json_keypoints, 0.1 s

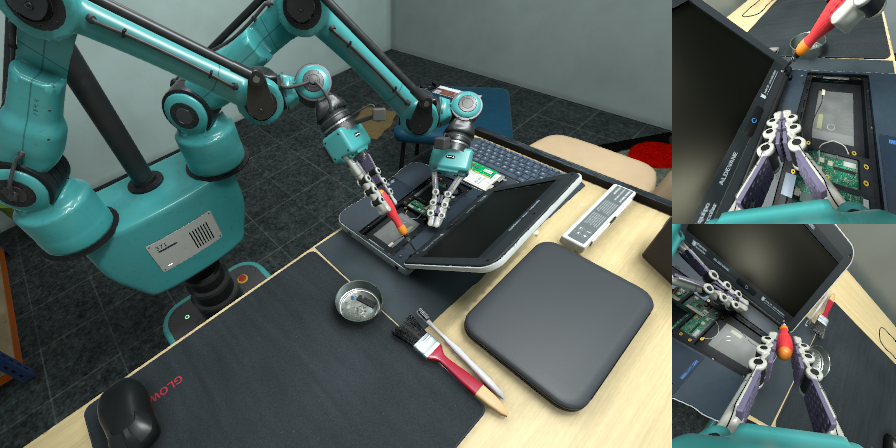R 512 320 142, 69 1 -72, 33 -89 31, 20. L 565 421 51, 34 -75 -57, -91 -41 0, 0. Camera 876 -50 620, -58 40 -71, 65 75 -11
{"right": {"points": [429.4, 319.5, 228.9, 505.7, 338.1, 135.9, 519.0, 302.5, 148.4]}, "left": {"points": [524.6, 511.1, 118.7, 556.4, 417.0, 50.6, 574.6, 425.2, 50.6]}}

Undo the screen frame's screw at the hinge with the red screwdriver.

{"right": {"points": [428.6, 320.3, 229.2, 512.3, 330.9, 143.4, 510.2, 311.1, 141.2]}, "left": {"points": [525.0, 510.5, 116.8, 556.3, 416.7, 48.1, 574.6, 425.0, 48.1]}}
